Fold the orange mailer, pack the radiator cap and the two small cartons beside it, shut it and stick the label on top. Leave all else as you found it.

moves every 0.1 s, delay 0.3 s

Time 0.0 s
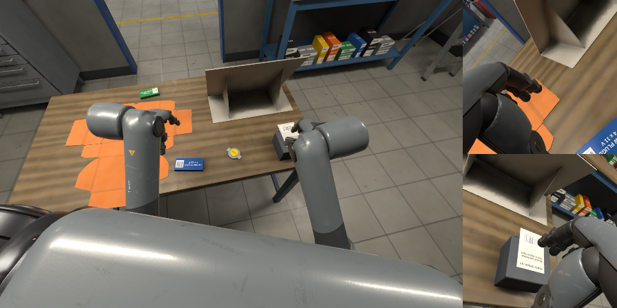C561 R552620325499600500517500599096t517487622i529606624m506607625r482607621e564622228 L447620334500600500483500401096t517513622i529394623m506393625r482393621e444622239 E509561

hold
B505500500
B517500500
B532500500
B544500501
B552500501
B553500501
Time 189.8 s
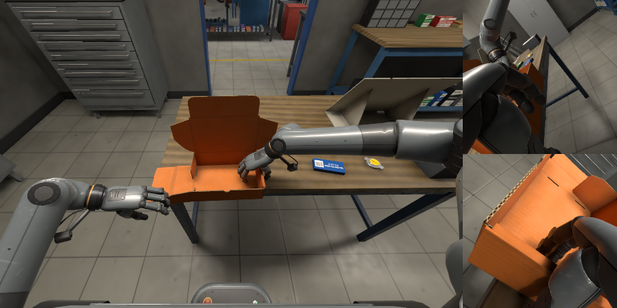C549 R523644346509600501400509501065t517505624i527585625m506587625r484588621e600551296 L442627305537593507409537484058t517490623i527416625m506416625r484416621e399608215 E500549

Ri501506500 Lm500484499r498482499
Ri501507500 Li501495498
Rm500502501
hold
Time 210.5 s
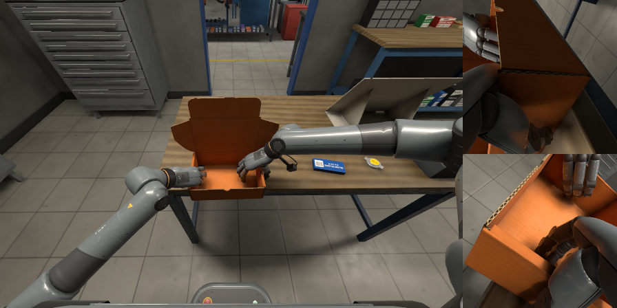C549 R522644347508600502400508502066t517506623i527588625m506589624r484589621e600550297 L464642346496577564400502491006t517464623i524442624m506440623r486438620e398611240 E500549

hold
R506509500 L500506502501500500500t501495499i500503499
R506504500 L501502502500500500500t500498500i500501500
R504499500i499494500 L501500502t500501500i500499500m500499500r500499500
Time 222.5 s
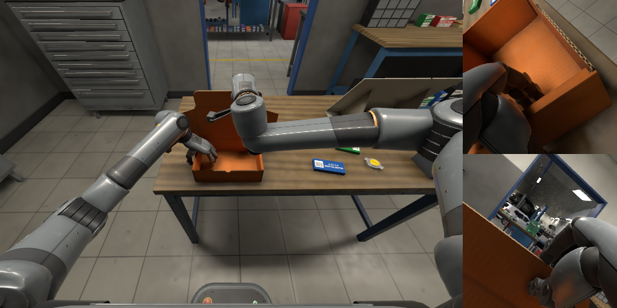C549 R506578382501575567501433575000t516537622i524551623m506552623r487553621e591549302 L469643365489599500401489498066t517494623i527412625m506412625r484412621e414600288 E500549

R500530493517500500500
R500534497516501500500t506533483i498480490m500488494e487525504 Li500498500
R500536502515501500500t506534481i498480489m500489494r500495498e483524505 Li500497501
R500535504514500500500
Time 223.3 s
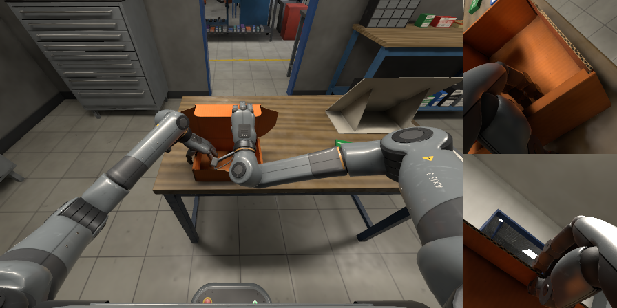C549 R506589374502525597501403525000t516538622i524552623m506553623r487552620e585566305 L469643365489599501401489497066t517494623i527413625m506411624r484412621e414600288 E500549

Lm500496501
Rt504527487i499484493m500491496r500497499 L499505500t500502501i500498500m500494501r500498500
R500510504t501510497i500495498m500497499r500499500 L499487496t500503501i500497500m500492501r500497500
R500507504t500499500i500501500m500501500r500501500 L499466492499500501500
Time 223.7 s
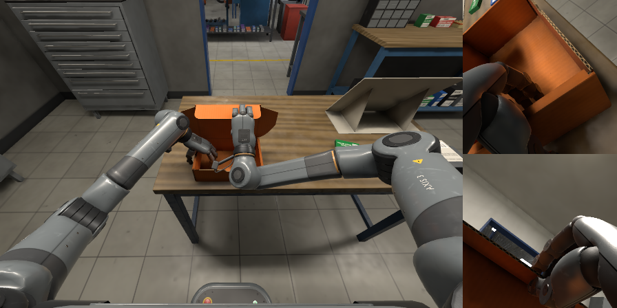C549 R506590375502520598501402520000t516539622i524552623m506554624r487553620e584567305 L469643366489599501401489497066t517494623i527412625m506411625r484412621e414600289 E500549

R500503502t500499500m500501500r500501500 L498455492500500499500m500500499
R500499499t500498500i500501500m500501500r500501499 L496459492500499498500m500504499
R502493495t500498500i500501500m500502500r500502499 L491468495497495496500m500504499
R505489491t500494500i501505500m500506500r500505500 L486476498494490493500
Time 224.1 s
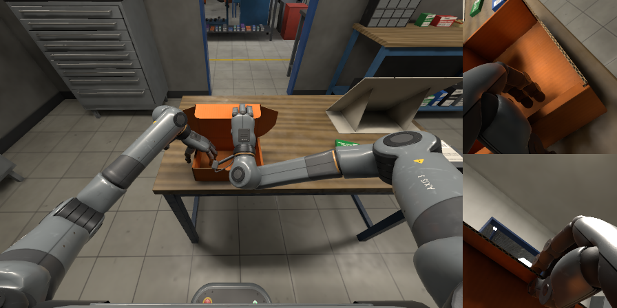C549 R506590374502521598501402521000t516538622i524554624m506555624r487553621e584567304 L468638363489599500401489497073t516497624i527410625m506405626r484410621e412599287 E500549

R509488490498500500500t500489501i501513500m500512500r499512500e513488496 L482484500493487490500m500501500
R515490490497500500500t501484501i502521499m500517500r498518500e516486494 L480490501492486490500m500501500
R529494492495500500500t501482501i502521500m500517500r498522499e527485486 L479493501492486490500
R543499495493500500500t500481500i502518500m500518500r498519500e537482477 L479493501493486490500
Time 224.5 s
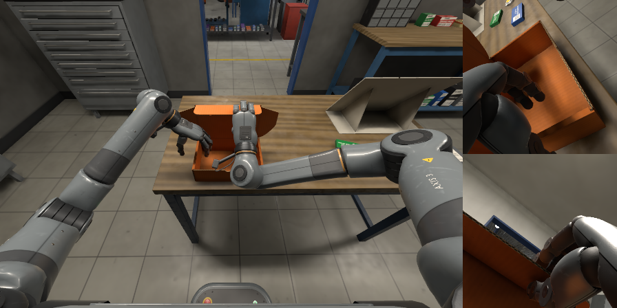C549 R507587372501523597501403523007t516535622i524557624m506558624r486557620e587565303 L465621360495600496401495489072t516497624i528409625m506408625r483409621e407597286 E500549

R551503498492500500500t500481500i501515501m500518500r498517500e539481471 L479493500493486490500
R552506500491500500500t500481500i501515501m500518501r499515500e536481469 L479493500492486490500
R549512502488500500500t500483499i501515500m500518500r499517500e533480466 L478493501492486490500
R545517505484500500500t500487499i501512499m500513500r499510500e527479467 L478493501493486490500
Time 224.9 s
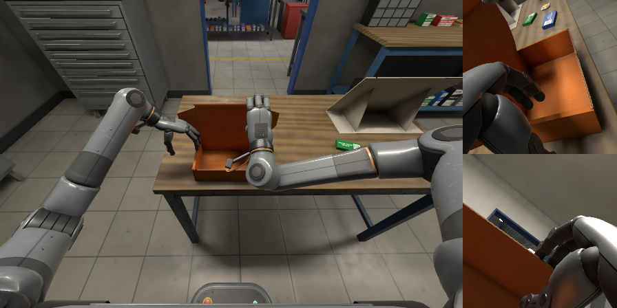C549 R519584369501530595501405530049t517515624i527581624m506579624r484581620e599558297 L457616360513598485405508468072t516497624i528409625m506409625r483409621e404598281 E500549

R543520508481500500500r499507500 L477493500493486490500
R542522508481500500500r500503500 L478494500493486490500
R543522508481500499500i500501500 L482494501493486490500
R544521507481501500500 L486496501492487490500
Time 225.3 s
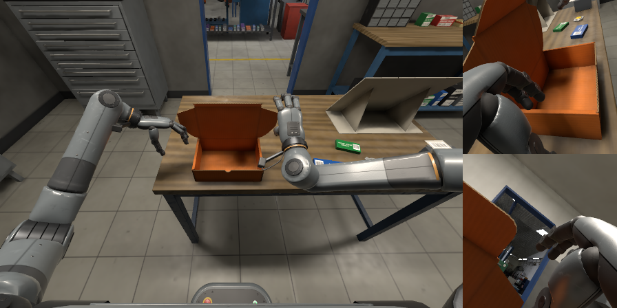C549 R538589369501544590501410544088t517495623i528598625m506599625r483599621e613549282 L448613360529593480415516450072t516497624i528409625m506409625r483409621e401600276 E500549

R546517503483503501500 L490497501492487490500
R548514498486505502500 L491498501493486490500
R551511495487507503500 L492497501493486490500
R552509494488508503500 L492497501493486490500
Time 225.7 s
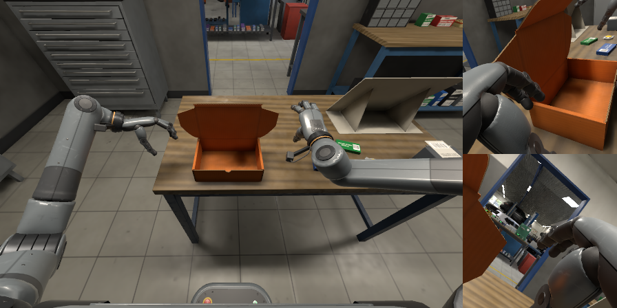C549 R560601372501571571501429571096t517490623i529603624m506604625r482604621e619542269 L440610360550584478433521429072t516497624i528409625m506409625r483409621e399602271 E500549

R552508493488507502500 L492498501493486490500
R552509493488507502500 L492498501493486490500
R552509494488508503500 L492497501493486490500
R552509494488508503500 L492498501492487490500
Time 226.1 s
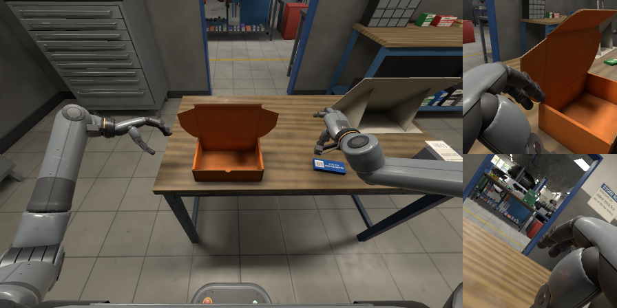C549 R582606370504584554511445583096t517490623i529603624m506604625r482604621e623538258 L437609361567572481453521414072t516497624i528409625m506409625r483409621e399605265 E500549

R552509493488507502500 L492498501492487490500
R552509493488507502500 L492498501493486490500e507511487
R552509493489508502500e498495500 L493498501493486490500
R552509493488508502500 L493498500493486490500
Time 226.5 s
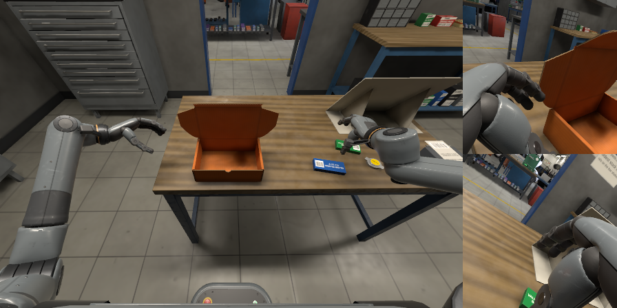C549 R605611366504593538523462590096t517490623i529603624m506604625r482604621e624535250 L433607362580559489475516405072t516497624i528409625m506409625r483409621e400609259 E500549

R552508494488508502500 L493497500493486490500
R553512493488508502500 L493498500493486490500
R553510494488507502500 L493498501493487490500
R549510493488507502500 L493498501493487490500
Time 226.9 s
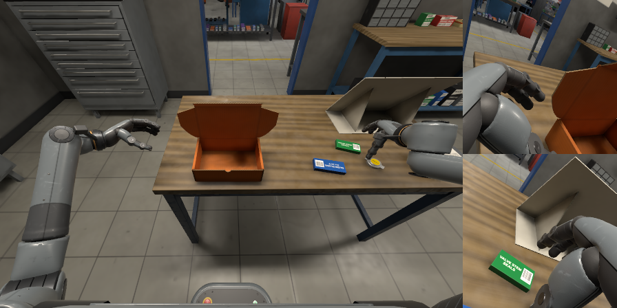C549 R628614362504598520534480592096t517490623i529603624m506604625r482604621e623533249 L430605363589546502498507400072t516497624i528409625m506409625r483409621e403612253 E500549

R529505496493505501500 L494498501493486490500
L494498500492486490500
R500500499499500499500 L494497499493486490500
L493497499493486490500
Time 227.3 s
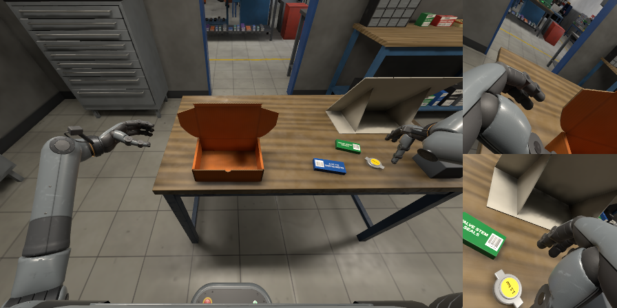C549 R651619358500600502545498589096t517490623i529603624m506604625r482604621e622532255 L427604364593533516519495402072t516497624i528409625m506409625r483409621e405615247 E500549

L494497500493487490500
L495497501493487491500
L498498501496492494500
L499500500
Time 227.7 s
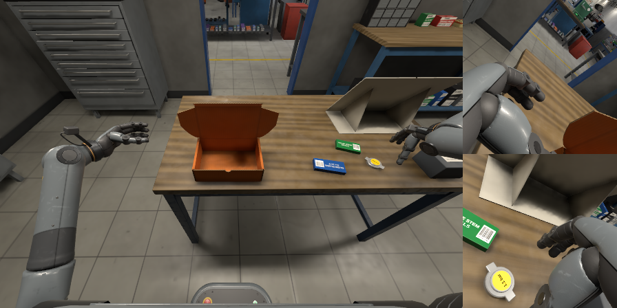C549 R653619358500600500546500589096t517490623i529603624m506604625r482604621e622532256 L425602364592523531536482408072t516497624i528409625m506409625r483409621e409618242 E500549

R500499500
hold
R500503502t500506501i500495501m500497500r500497500
R498519510t500511501i499490501m500492500r501491500
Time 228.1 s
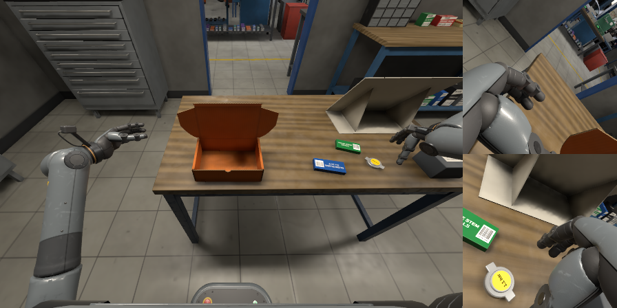C549 R653620358501600500546500589096t517490623i529603624m506604625r482604621e622532256 L423601365589516543546470416072t516497624i528409625m506409625r483409621e412620240 E500549

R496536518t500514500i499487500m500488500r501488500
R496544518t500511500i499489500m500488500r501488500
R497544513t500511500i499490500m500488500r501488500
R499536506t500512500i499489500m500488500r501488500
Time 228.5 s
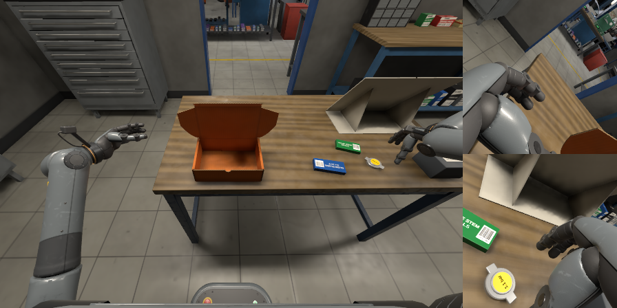C549 R653623360501600500546500589087t517495624i528598625m506600625r483600621e621534260 L423601365589515543546470416072t516497624i528409625m506409625r483409621e412620241 E500549

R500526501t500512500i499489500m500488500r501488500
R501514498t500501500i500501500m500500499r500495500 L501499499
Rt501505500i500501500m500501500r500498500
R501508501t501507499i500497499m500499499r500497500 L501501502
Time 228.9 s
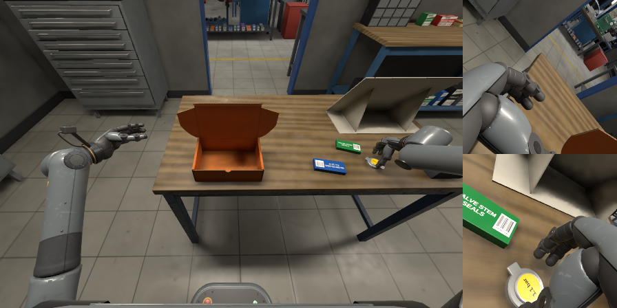C549 R651641365500600499546500589057t517510624i527583625m506585625r484584621e618543271 L423601365589516543546470416072t516497624i528409625m506409625r483409621e412620240 E500549

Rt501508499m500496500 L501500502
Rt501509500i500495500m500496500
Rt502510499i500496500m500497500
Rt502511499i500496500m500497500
